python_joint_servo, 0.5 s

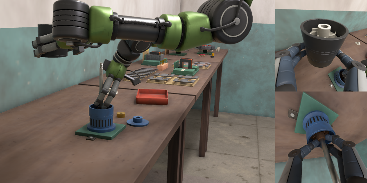R joints -47 17 68 -35 -71 -56, 516 169 88, 29 43 -85, -54 81 23, 6, tips 0 -13 144, 12 18 147, -12 4 142. L joints 33 10 85 76 -107 14, 596 292 263, 80 -50 -34, -53 -85 0, 69, tips 0 43 145, 12 -43 146, -12 -43 146. Torso joints 771. Base. Camera 136 1079 357, 27 -94 -23, -96 -28 2
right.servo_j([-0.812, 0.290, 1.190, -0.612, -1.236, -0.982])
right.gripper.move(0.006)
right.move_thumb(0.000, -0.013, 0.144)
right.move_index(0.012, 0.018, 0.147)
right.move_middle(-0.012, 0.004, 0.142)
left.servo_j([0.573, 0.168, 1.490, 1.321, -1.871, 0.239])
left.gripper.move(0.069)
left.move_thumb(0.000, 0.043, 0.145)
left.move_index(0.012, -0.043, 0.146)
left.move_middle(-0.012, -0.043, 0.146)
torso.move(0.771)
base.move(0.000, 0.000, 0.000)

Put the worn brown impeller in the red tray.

right.servo_j([-0.812, 0.274, 1.315, -0.595, -1.326, -1.047])
right.gripper.move(0.000)
right.move_thumb(0.000, -0.002, 0.139)
right.move_index(0.012, 0.001, 0.141)
right.move_middle(-0.012, 0.003, 0.142)
left.servo_j([0.573, 0.166, 1.493, 1.321, -1.872, 0.241])
left.gripper.move(0.054)
left.move_thumb(0.000, 0.030, 0.144)
left.move_index(0.012, -0.032, 0.145)
left.move_middle(-0.012, -0.031, 0.145)
